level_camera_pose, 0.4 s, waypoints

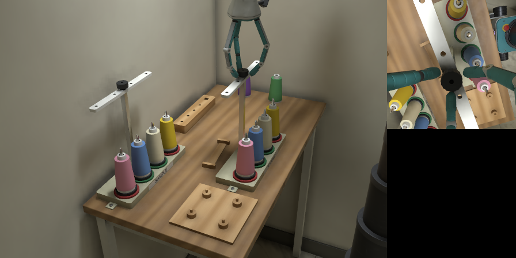R 116 435 1068, 0 100 -1, 23 0 -97, 37, tips 0 -24 199, 21 13 199, -22 12 200. Base. Camera 714, -2 50 87, 100 4 0
R529609517500600499523500403037t500500500i500500500m500500500 B500500500

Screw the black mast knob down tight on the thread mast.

R529609517500600500591500459025t500506501i495496500m507497500 B500499500
